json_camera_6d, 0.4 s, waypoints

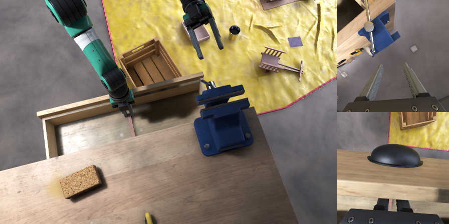R -156 6 1050, 6 45 89, 97 -24 6, 12. L 120 -179 772, 25 92 -31, 84 -37 -40, 52. Base. Camera 1010, -2 -32 -95
{"right": {"position": [-0.156, 0.006, 1.050], "rotation": [-0.245, -0.858, 0.452, 0.968, -0.245, 0.060], "gripper": 0.012}, "left": {"position": [0.120, -0.179, 0.772], "rotation": [0.479, 0.161, 0.863, 0.840, -0.369, -0.397], "gripper": 0.052}, "base": [0.000, 0.000, 0.000]}

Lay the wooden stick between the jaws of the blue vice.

{"right": {"position": [-0.156, 0.005, 1.041], "rotation": [-0.253, -0.856, 0.451, 0.966, -0.253, 0.063], "gripper": 0.000}, "left": {"position": [0.120, -0.179, 0.772], "rotation": [0.479, 0.162, 0.863, 0.840, -0.369, -0.397], "gripper": 0.052}, "base": [0.000, 0.000, 0.000]}
